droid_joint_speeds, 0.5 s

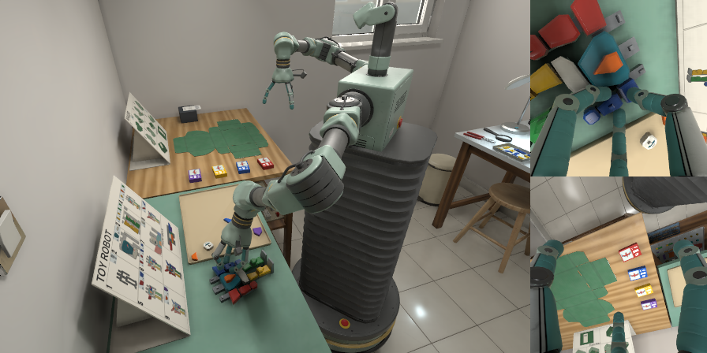R joints 102 29 -82 108 -119 124 128, 441 -101 310, 0 0 -100, 0 100 0, 142, tips 0 -82 147, 71 41 147, -71 41 147. L joints 85 106 -124 124 -159 71 86, 222 593 31, 16 36 -92, 35 85 39, 26, tips 0 21 146, 18 -9 147, -19 -10 147. Torso joints 395. Base. Camera -230 1049 748, 47 -70 -54, -83 -55 -1

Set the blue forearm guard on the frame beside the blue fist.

[0.00, 0.00, 0.00, 0.00, 0.00, 0.00, 0.00, 0.00, 0.000, 0.000, 0.000, 0.000, 0.000, 0.000, 0.000, 0.000, 0.000, -0.01, 0.04, 0.08, 0.03, 0.04, 0.05, -0.08, 0.78, 0.000, 0.000, 0.000, 0.003, -0.004, -0.001, 0.000, 0.000, 0.000, 0.000, 0.000, 0.000, 0.000]
